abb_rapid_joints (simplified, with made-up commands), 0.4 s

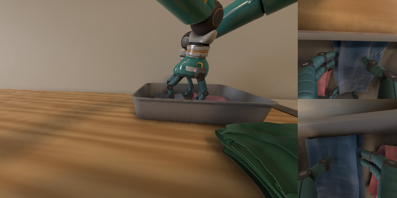R joints 116 54 -104 63 -77 57 -39, 707 -249 54, 30 1 -95, -30 -95 -10, 60, tips 0 -39 145, 12 39 146, -12 38 146. L joints 133 0 -106 49 -68 70 145, 526 -192 65, 21 4 -98, 29 95 10, 61, tips 0 43 146, 12 -35 147, -12 -37 147. Torso joints 407. Base. Head -9 17. Camera 191 -14 181, 94 -14 -30, -15 -99 0
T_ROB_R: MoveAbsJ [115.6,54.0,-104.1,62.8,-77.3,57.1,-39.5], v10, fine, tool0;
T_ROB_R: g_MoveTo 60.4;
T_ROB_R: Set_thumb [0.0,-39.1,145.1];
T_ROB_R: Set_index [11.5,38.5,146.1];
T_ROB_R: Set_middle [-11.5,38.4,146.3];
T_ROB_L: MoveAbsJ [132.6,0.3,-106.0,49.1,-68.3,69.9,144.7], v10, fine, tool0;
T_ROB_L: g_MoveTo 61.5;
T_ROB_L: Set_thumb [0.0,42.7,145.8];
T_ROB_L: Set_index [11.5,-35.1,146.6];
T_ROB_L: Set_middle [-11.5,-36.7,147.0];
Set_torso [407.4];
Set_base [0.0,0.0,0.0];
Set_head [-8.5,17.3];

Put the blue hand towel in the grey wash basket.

T_ROB_R: g_MoveTo 61.0;
T_ROB_R: Set_thumb [0.0,-39.4,145.1];
T_ROB_R: Set_index [11.5,38.9,146.1];
T_ROB_R: Set_middle [-11.5,38.7,146.3];
T_ROB_L: MoveAbsJ [132.4,1.0,-105.4,50.2,-67.9,69.3,144.8], v20, fine, tool0;
T_ROB_L: g_MoveTo 36.3;
T_ROB_L: Set_thumb [0.0,26.5,145.8];
T_ROB_L: Set_index [11.5,-24.5,146.6];
T_ROB_L: Set_middle [-11.5,-25.2,147.0];
Set_base [0.0,-0.1,0.0];
Set_head [-8.4,17.4];
